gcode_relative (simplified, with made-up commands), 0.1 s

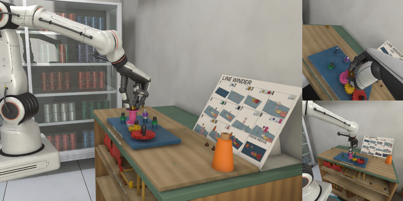R 470 -196 141, -1 1 -100, 99 13 -1, 19, tips 18 46 176, 34 85 178, 9 88 178, -14 57 86, -30 57 77. Base. Camera -91 -1173 389, 55 81 -20, 83 -56 2

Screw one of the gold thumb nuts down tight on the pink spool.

G91 G1 X0.0 Y0.0 Z-0.3 A0.0 B-0.1 C-4.9 S3.6
M100 (thumb) 0.9 1.6 -1.1
M100 (middle) -0.3 -1.2 -0.8
M100 (ring) -0.4 0.1 -1.2
M100 (little) -0.1 0.3 -1.0
